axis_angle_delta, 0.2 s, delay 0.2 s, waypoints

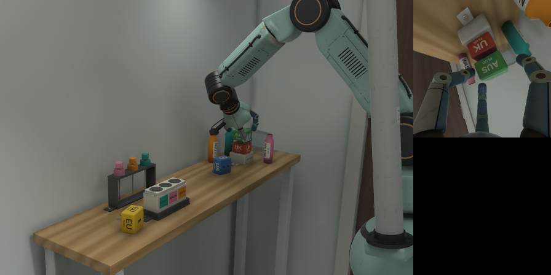R 521 -69 110, 16 -72 -67, 62 -46 64, 65, tips 0 -23 147, 65 38 147, -19 12 147. Camera -473 1055 480, 70 -66 -25, -68 -73 3

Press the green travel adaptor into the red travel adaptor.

position: 0.0 0.0 2.7; rotation: 0.98 0.21 0.03 16.0; thumb: 0.0 0.0 0.0; index: -0.1 0.0 0.0; middle: 0.1 0.0 0.0
